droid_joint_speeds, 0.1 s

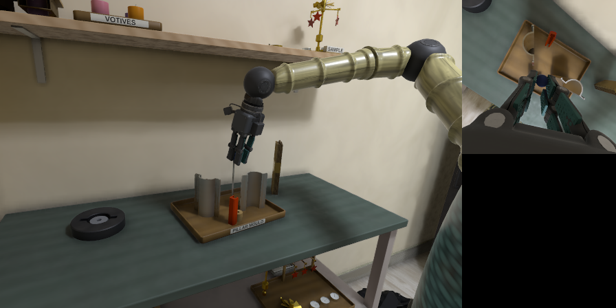R joints 140 48 49 116 105 69 58, 698 -233 231, 26 0 -97, -3 -100 -1, 19. Torso joints 632. Base. Camera 205 369 453, 63 -73 -27, -75 -67 5

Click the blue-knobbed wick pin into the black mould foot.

[-0.20, -0.42, 0.11, -0.33, 0.08, -0.11, 0.03, 0.92, 0.000, 0.000, 0.000, 0.00]
